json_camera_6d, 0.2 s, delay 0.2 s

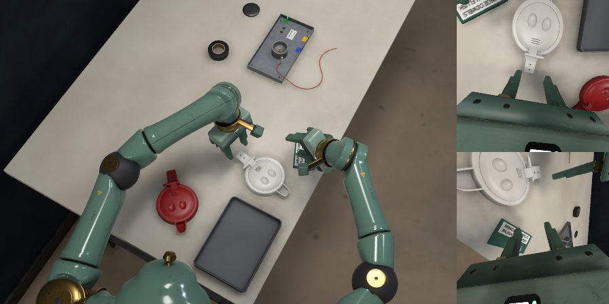R 179 -17 1395, -48 -13 87, -55 -73 -42, 46. L 21 -11 1403, 17 52 84, -68 67 -28, 46. Camera 1331, -3 -42 -91
{"right": {"position": [0.179, -0.017, 1.395], "rotation": [-0.683, 0.675, -0.278, -0.547, -0.726, -0.418], "gripper": 0.046}, "left": {"position": [0.021, -0.011, 1.403], "rotation": [0.709, 0.526, -0.470, -0.684, 0.674, -0.279], "gripper": 0.046}}

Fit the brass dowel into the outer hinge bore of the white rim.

{"right": {"position": [0.202, -0.013, 1.383], "rotation": [-0.681, 0.676, -0.281, -0.548, -0.725, -0.417], "gripper": 0.046}, "left": {"position": [0.008, -0.020, 1.378], "rotation": [0.709, 0.526, -0.470, -0.685, 0.672, -0.282], "gripper": 0.046}}
